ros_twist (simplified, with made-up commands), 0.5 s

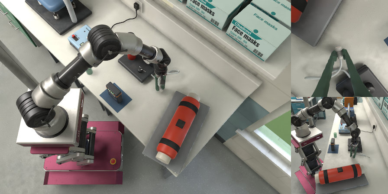R 587 246 40, 4 -12 -99, -96 -29 -1, 16. Camera 485 -327 1224, 1 40 -92, 100 -1 1

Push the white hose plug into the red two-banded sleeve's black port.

twist: {linear: {x: 0.017, y: -0.052, z: 0.033}, angular: {x: 0.08, y: -0.03, z: -0.71}}
gripper: {position: 0.000}
